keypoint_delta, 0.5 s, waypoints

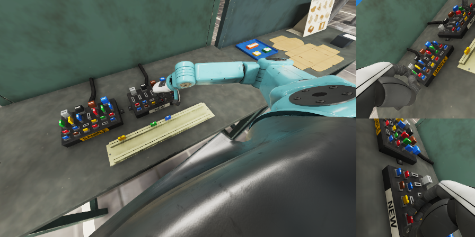R -73 448 401, 3 98 18, -92 -4 38, 17, tips 14 31 124, 23 63 125, 6 63 125. L -428 290 -6, 0 100 0, 21 0 -98, 0, tips 33 -78 95, 29 -110 121, 6 -40 64. Base. Camera 528, 0 84 54, 100 0 0

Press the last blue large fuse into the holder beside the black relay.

R514515444512500464535501505t500500500i500500500m500500500 L500500500t500500500i500501500m500500500
